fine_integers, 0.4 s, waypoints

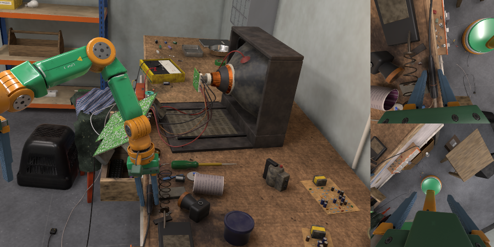R 279 6 291, 0 0 -100, 0 -100 0, 80. L 283 421 17, 15 9 -98, -73 -66 -17, 28. Camera 840 -201 706, -53 71 -47, 77 63 8
27883,565,29067,31399,12,-30,8000,28295,42112,1733,-27337,12244,-1535,2755

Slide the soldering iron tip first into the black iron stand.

27871,573,29072,31409,10,-9,8000,28317,42115,1660,-27368,12244,-1580,0
